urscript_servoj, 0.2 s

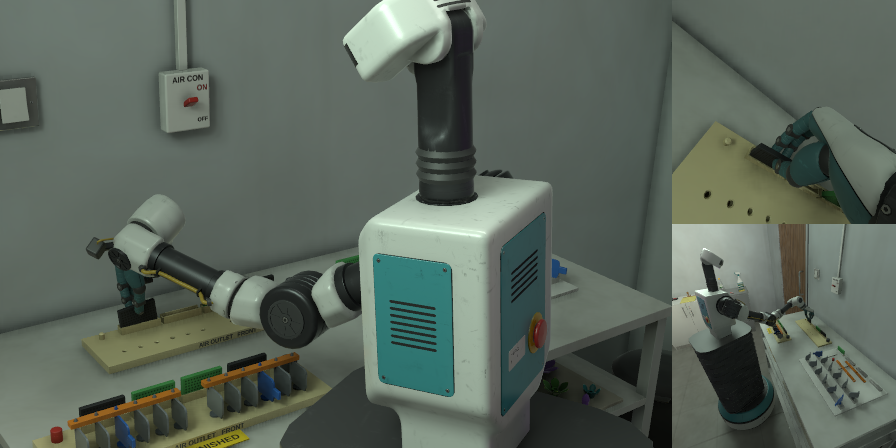R joints 55 -5 53 -26 -71 29, 705 -239 63, -1 -8 -100, 90 -44 3, 3, tips 15 37 124, 24 54 126, 6 55 125, -10 43 56, -22 42 51. Torso joints 278. Base. Camera -388 962 822, 47 -81 -35, -86 -51 2
servoj([0.9565, -0.0921, 0.9303, -0.4525, -1.2363, 0.5133])
rq_move(248)
set_thumb([0.015, 0.037, 0.124])
set_index([0.024, 0.054, 0.126])
set_middle([0.006, 0.055, 0.125])
set_ring([-0.010, 0.043, 0.056])
set_little([-0.022, 0.042, 0.051])
set_torso([0.278])
set_base([0.000, 0.000, 0.0000])

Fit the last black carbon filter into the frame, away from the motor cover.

servoj([0.9222, -0.0664, 1.0023, -0.3684, -1.2378, 0.5086])
rq_move(255)
set_thumb([0.016, 0.055, 0.118])
set_index([0.021, 0.046, 0.122])
set_middle([0.005, 0.046, 0.121])
set_little([-0.021, 0.041, 0.052])
set_base([0.000, 0.000, 0.0004])
